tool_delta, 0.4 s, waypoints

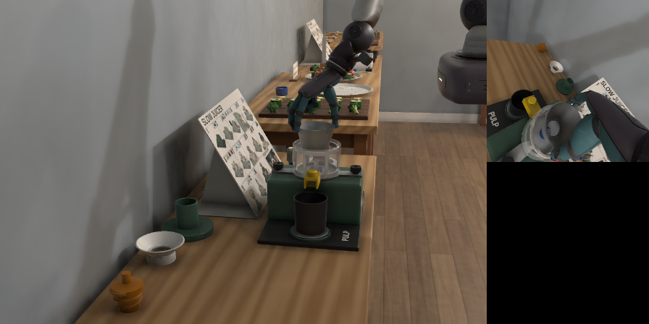R 170 355 1397, 0 100 0, -97 0 -26, 88, tips 15 -4 124, 24 100 125, 6 100 125, -10 43 56, -22 42 51. Base. Camera 603, -1 30 95, 100 3 0

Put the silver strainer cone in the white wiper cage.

R499499504500500500485t501518502i499490502m500494501r500500500l500500500 B500500500
